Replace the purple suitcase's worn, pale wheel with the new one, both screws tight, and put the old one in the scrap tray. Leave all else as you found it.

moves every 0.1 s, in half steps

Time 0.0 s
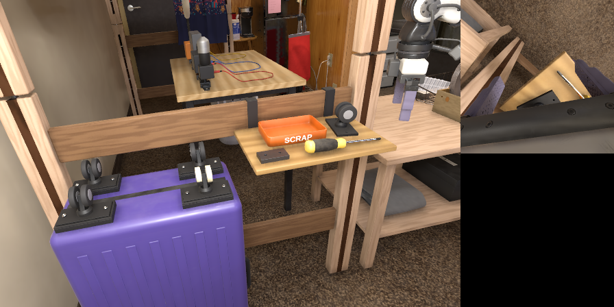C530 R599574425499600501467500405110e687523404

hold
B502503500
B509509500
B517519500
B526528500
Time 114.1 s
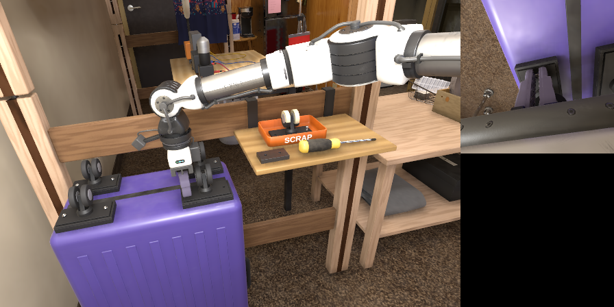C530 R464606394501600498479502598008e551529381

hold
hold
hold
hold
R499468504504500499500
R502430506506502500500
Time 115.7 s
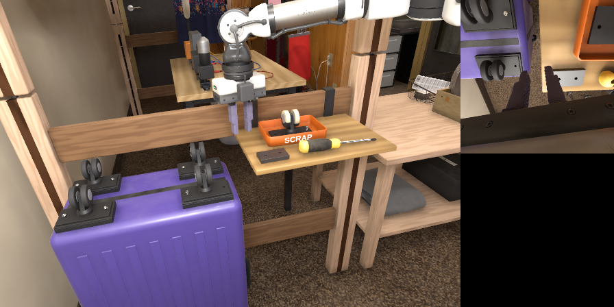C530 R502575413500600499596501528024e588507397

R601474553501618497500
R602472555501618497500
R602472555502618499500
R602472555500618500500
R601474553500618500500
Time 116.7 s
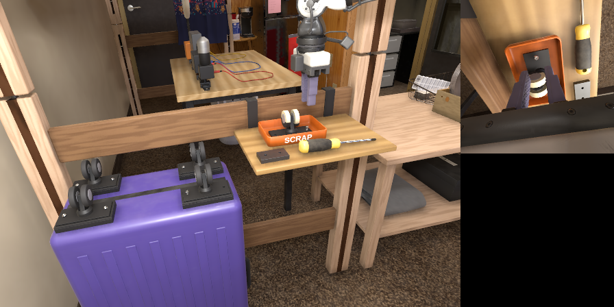C530 R544569435500600500518500402024e623494394

R503516503500506500500
hold
hold
hold
R497526499
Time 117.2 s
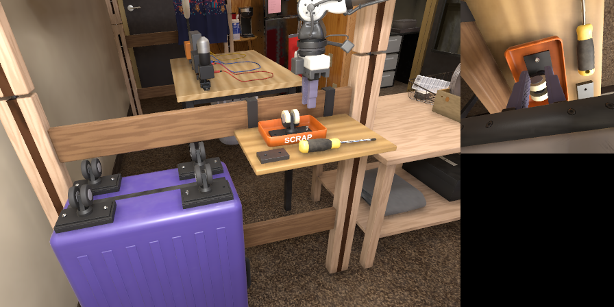C530 R544571436500600500516500401024e623495395

R497552499e497532510
R497570499
R498568501
R500552500
R502534499
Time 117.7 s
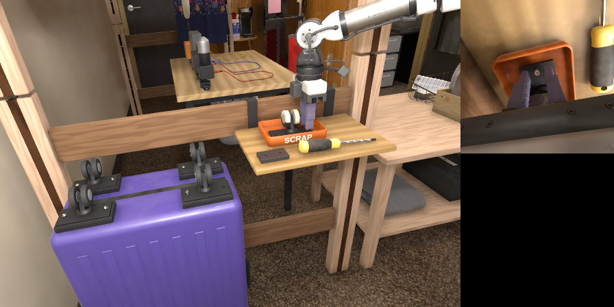C530 R544586436500600500517500401024e622503397

R500514500
hold
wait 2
R500500500500500500476
hold
hold
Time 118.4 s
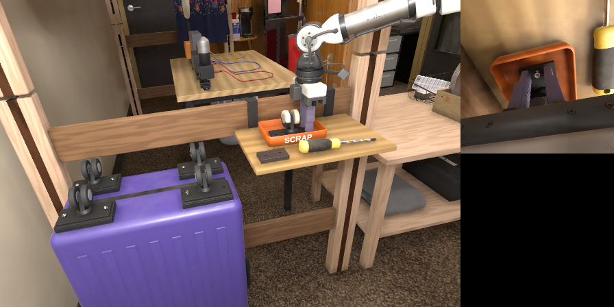C530 R544587436500600500517500401014e622504397

hold
hold
hold
R500482500
R500448500
R500412500
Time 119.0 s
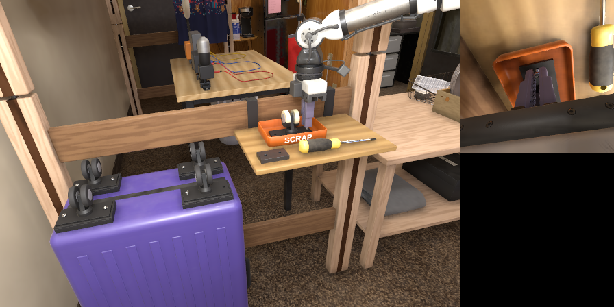C530 R544583436500600500517500401008e622501397

R500384500
R492392494500498500500
R475422483
R448468467499494498500
R420510448500492500500
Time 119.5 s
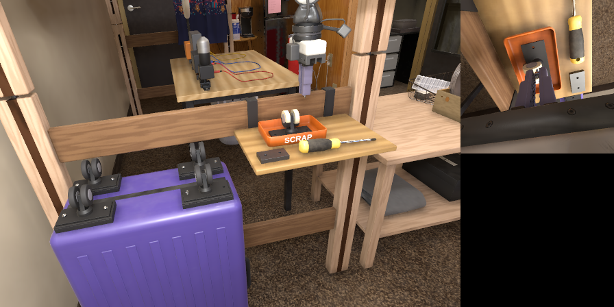C530 R539561432500600500519500402008e620490394

R400538433500488500500
R389552427500488500500
R385554426500488500500e406536510
R384554424500488500500e402540505
R384554424501488502500
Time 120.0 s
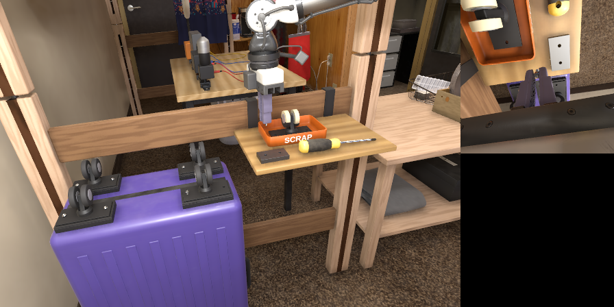C530 R514572417501600500527499404008e598497397

R384552424501488502500
R398560432501488502500
R417570445500490500500
R445578464500494500500
R472578482
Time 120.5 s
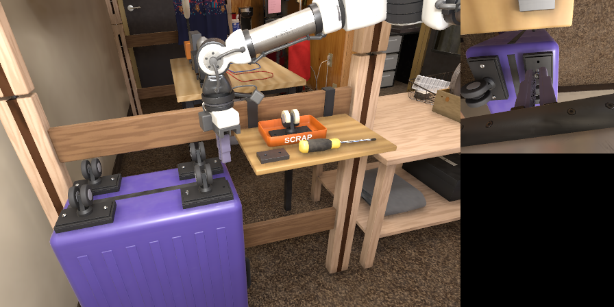C530 R487590399501600499537499407008e574508393

R492564496
R500542500501500502500
R500520500
hold
hold
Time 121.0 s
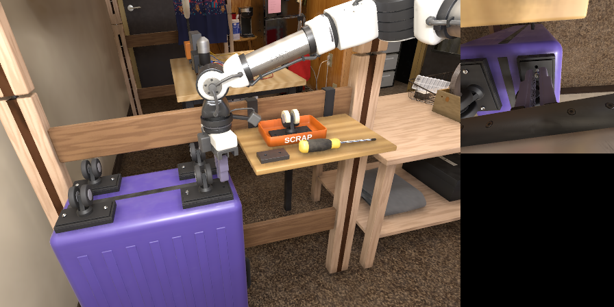C530 R486599399500600500537500407008e572513393

hold
hold
hold
R501498502
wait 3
R498508501
R496516499
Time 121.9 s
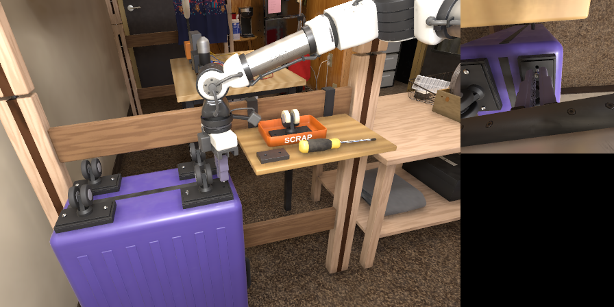C530 R486600399500600500537500407008e572514393

R496520499
R497514499
R500510500
R500510500
R500510500
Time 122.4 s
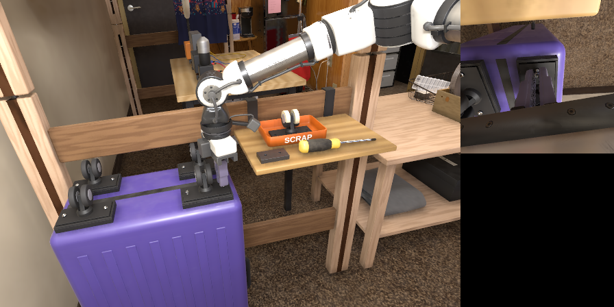C530 R485604399500600500537500407008e571516393

R499508498
hold
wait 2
R501504502
R501506502
R501510502
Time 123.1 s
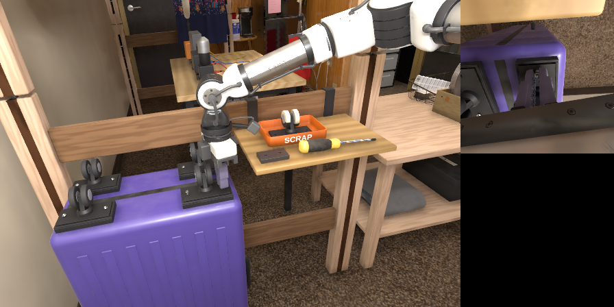C530 R485605399500600500537500407008e571517393

R500510500
hold
hold
hold
R500502500500500500516
hold
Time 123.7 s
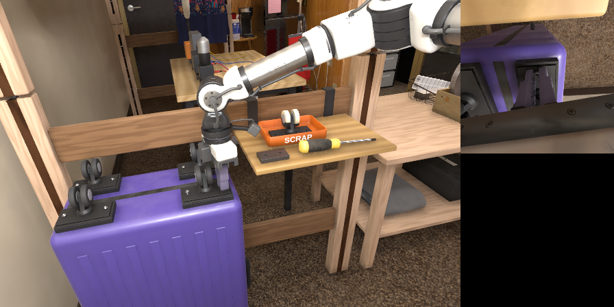C530 R486606399500600500537500407008e571517393

hold
R499502503
hold
hold
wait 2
R501464502500500500527
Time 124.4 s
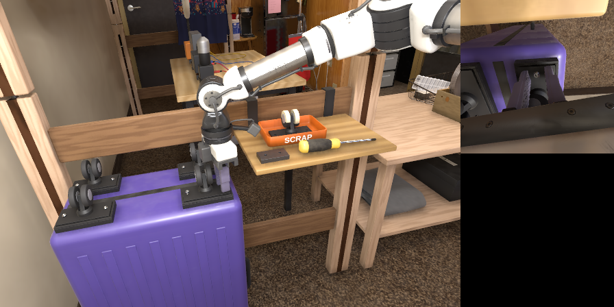C530 R486606399500600500537500407024e571517393

R501424502500496500500
R512396504500480500500
R527400505500458500500
R550428510500424500500
R569458514500394500500
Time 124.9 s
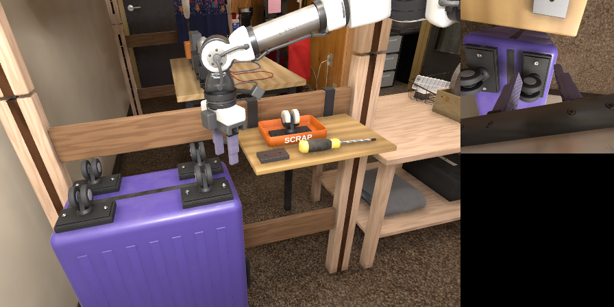C530 R491585400500600500562501422051e579505395

R580478516497378499500
R582484516497374499500e587502518
R581488514498374501500
R582488516498374501500
R580486516500372500500
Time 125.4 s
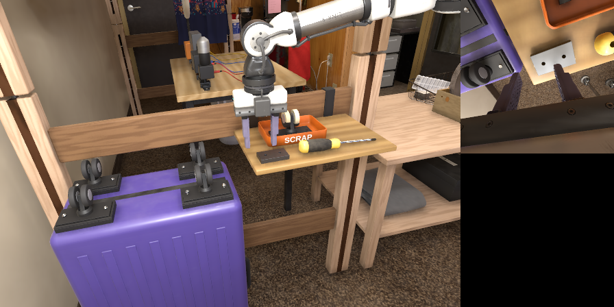C530 R509581403500600500600500508051e601504398

R580486516500372500500
R580488516498374501500
R580488516497374499500
R579490514499378498500
R572492513500386500500
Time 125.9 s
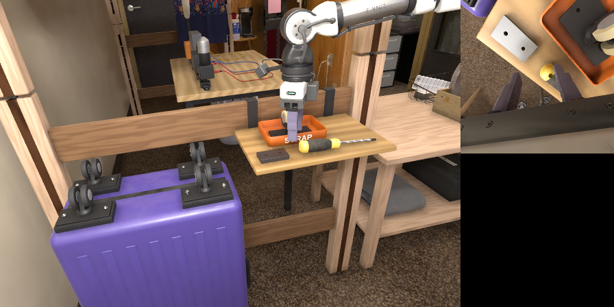C530 R532577408500600500527500596051e621505397

R556498510498410501500
R537500508498438501500
R518502504499468498500
hold
hold
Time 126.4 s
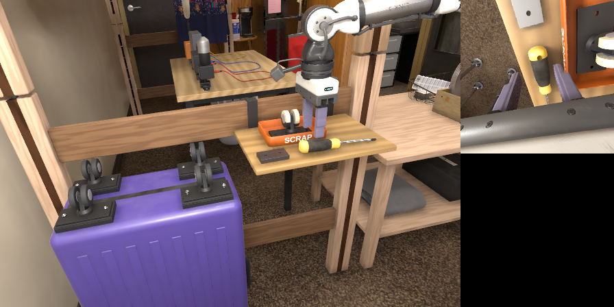C530 R541577409500600500479500598051e630506396

hold
R499522503500504500500
R498544505500506500500
R498556505
R499554503
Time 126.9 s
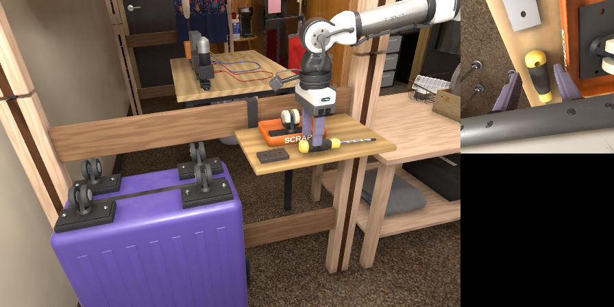C530 R541584410501600500482500598051e629509396

R500542500
R500530500
R500516500
hold
hold
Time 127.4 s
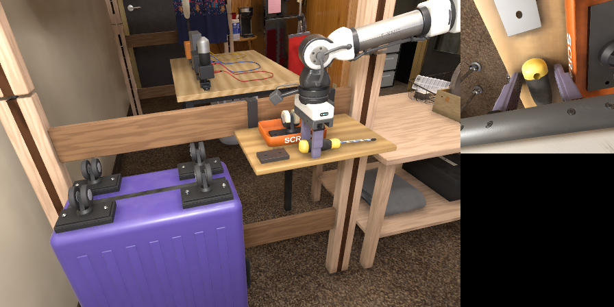C530 R540591410500600500482500598050e628512397

hold
R500500500500502500460
R500500500500502500460
R500500500500500500460
R500500500500500500460
R500500500500500500466
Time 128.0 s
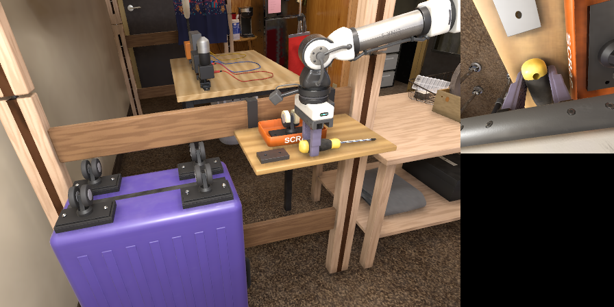C530 R540591410500600500483500598033e628512397

hold
Re506514500
Re511544500
hold
R498500501
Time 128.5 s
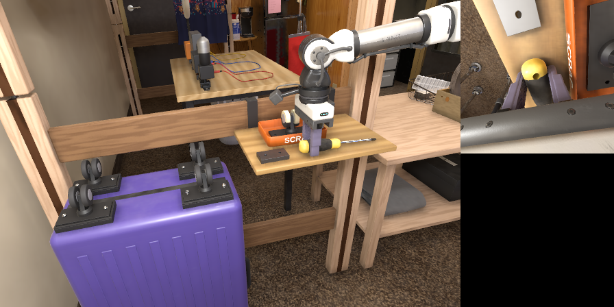C530 R541591410500600500483500599033e629518397

hold
hold
Re510646486
Re502706476
R500502500e491690469
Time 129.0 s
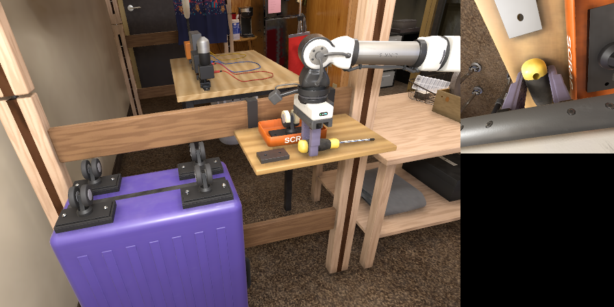C530 R540591410500600500483500598033e630537395

R503500501500500500500e482614472
Re479580476
R500500500e474578473
R498494501e479552482
R500480500501502502500e496504499
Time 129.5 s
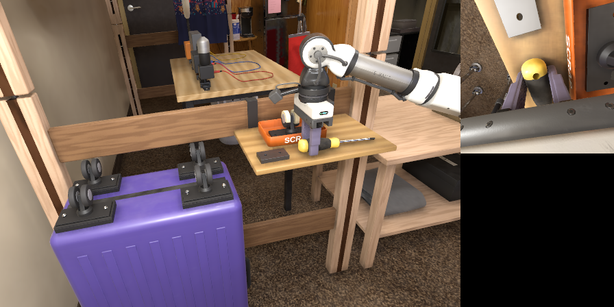C530 R540590410500600499482500598033e624560389

R498456501499502515500e521480505
R493420505493502541500e543494491
R498392511488502563500e558524471
R508382516487506577500
R522390520487510579500
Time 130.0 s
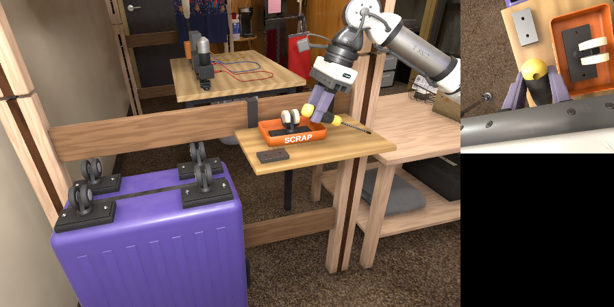C530 R540570412462592495485499599033e635563385

R536398523487512579500
R550410527489514578500
R561424527494516579500
R567442523498518577500e491606397
R574460516498520573500e467608389
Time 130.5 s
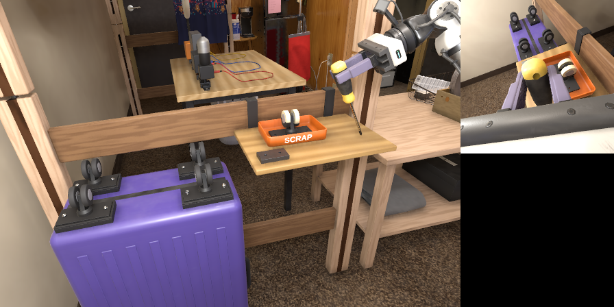C530 R556547418408540501500499600033e642584364

R576474511499522570500e453600385
R578488504503524569500e440590377
R571500498506522559500
R541510496504514537500
R513512500
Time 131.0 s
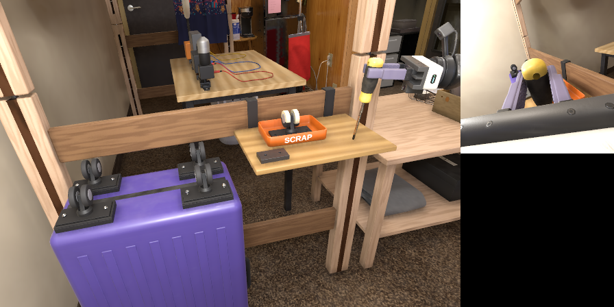C530 R572546419402495517517500598033e627604337

R498512501
hold
R499504498
hold
hold
R498506501498500488507
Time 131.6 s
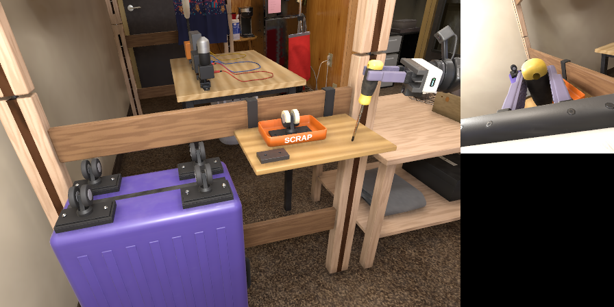C530 R572548419402494517517500598033e626605336

R498508501496500476500
R501510502494500464500
R501512502494500458500
R501514502494500453507e539466552
R500514500493500451500e531464557
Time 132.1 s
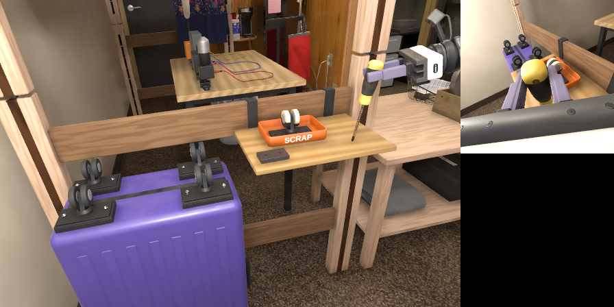C530 R572549419405526516517500599033e635599344

R501512502491502450500e518462564
R501512502491502450500e518456564
R500512500492500452500e516452564
R502510499492500452500e531442563
R502510499489500451500e551426560
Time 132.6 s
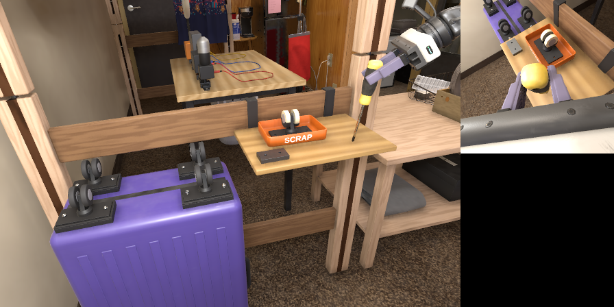C530 R572551419423563514517499599033e640588360

R506510498489500451500e567406557
R506510498491500450500e568396554
R506508498492500452500e559386553
R504508501492500452500e548376553
R506508500492500452500e538372548
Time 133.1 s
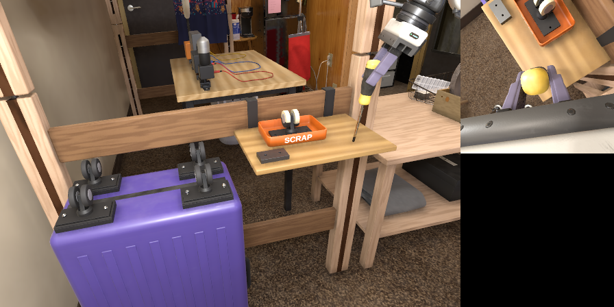C530 R573552419456589508517500599032e656561373

R506508500492500452500e526370544
R506508498492500454500e508366542
R504506499492500458500e497380535
R504506499494500466500e488404527
hold
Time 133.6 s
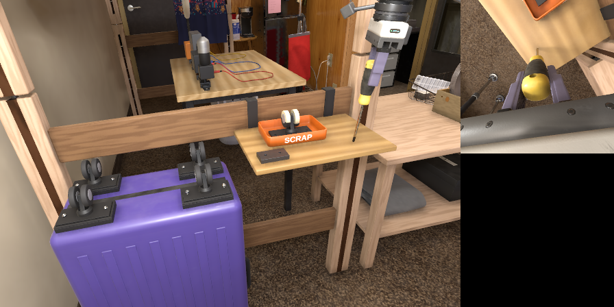C530 R575553418489599503517499598032e658530383

R500504500497500492500
hold
hold
R493488498500494500492e502472499
R485472499500482500500e498440505
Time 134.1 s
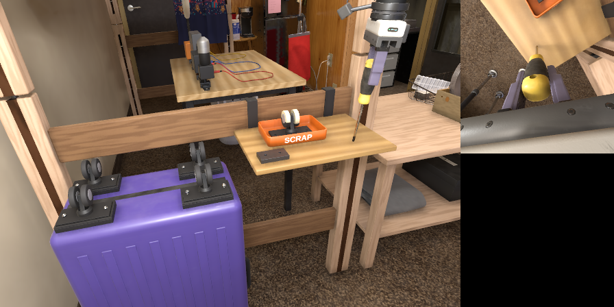C530 R574551418491600501515500599032e658526384

R456462496500456500500e477406514
R423468493500428500500e448408527
R384476490499402498500e410412540
R361492483501386497500e378450551
R350498479501380497500e359482552
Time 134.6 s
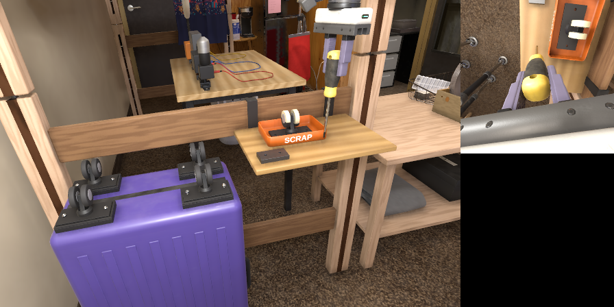C530 R549546416495600496442500582032e641506392

R349500475502380499500e348498543
R350502470502380499500e351492527
R348502467504380501500e349474511
R349500464505378502500
R351500461505378502500
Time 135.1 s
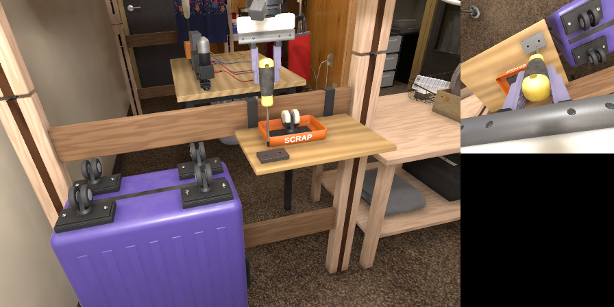C530 R510546408501600496401500489032e602502398

R354504458503378503500
R365512459503382503500
R399532468503398503500
R438552481503416503500
R474562492501436504500
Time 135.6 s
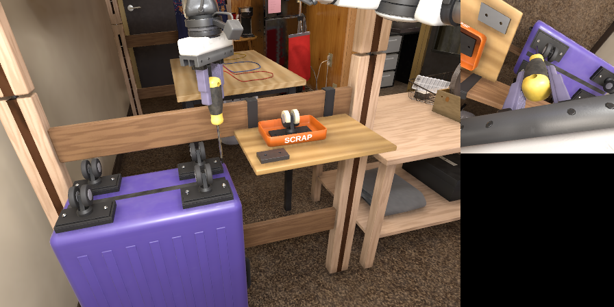C530 R484553400501600500446500416032e574507393

R492554494499450503500
R499532498501472502500
R500512500500488500500
hold
hold
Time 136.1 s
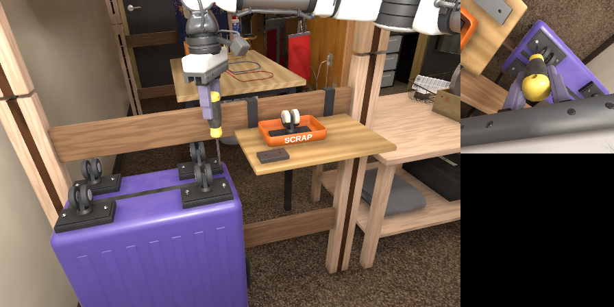C530 R484559400500600500462500407032e574511394

R501516497
R501530497
R500528500
R500510500
hold
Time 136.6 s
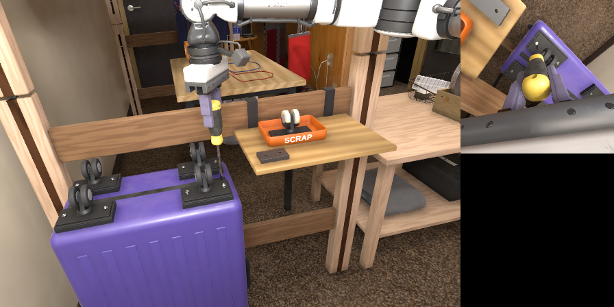C530 R484564400500600500462500408032e574513394

hold
R504502499
R508508497
R506510498
R502510499
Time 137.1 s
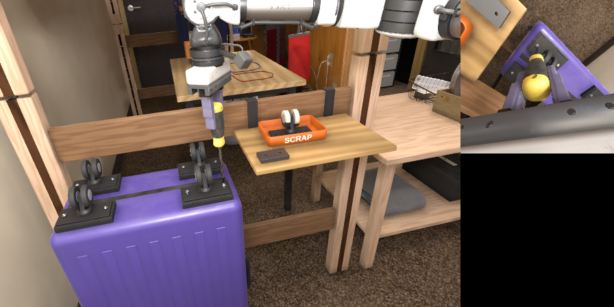C530 R485565399500600500462500408032e575514394

R500510500
R500512500
hold
R500504500
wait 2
R501504502500548500500
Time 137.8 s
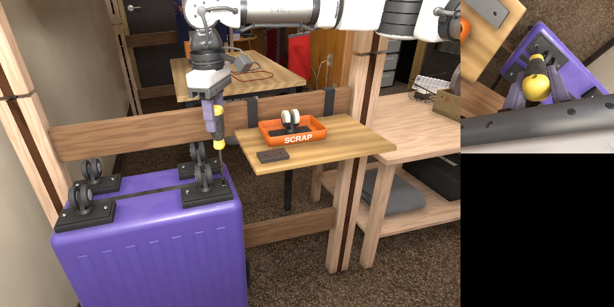C530 R485566399500600500462500408032e575514394

R503504503500596500500
R504506505500622500500
R505504502502622499500
R505502502502622499500
R506502500502624499500
